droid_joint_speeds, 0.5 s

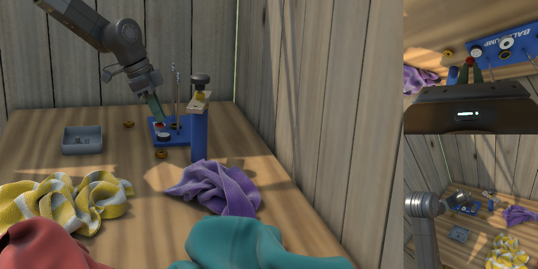R joints -17 44 86 -25 32 -130, 665 72 84, 39 -11 -91, 24 97 -2, 11. Torso joints 411. Base. Camera 550 -1298 575, 15 92 -37, 99 -16 2

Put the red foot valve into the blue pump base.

[-0.18, 0.21, -0.28, 0.06, -0.12, -0.30, 0.93, 0.000, 0.000, 0.000, 0.000]
